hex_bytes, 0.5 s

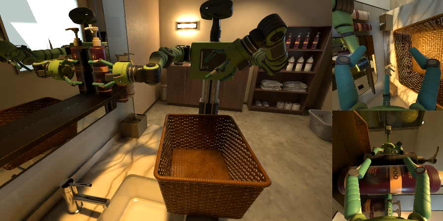R -276 125 665, -98 0 22, -11 -87 -48, 82. L 171 131 652, -64 66 40, 76 61 23, 102. Camera 1357, 0 40 92, 100 1 0

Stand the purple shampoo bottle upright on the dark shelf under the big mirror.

81F7AF7FC80B80B7E349A800800800800800800000
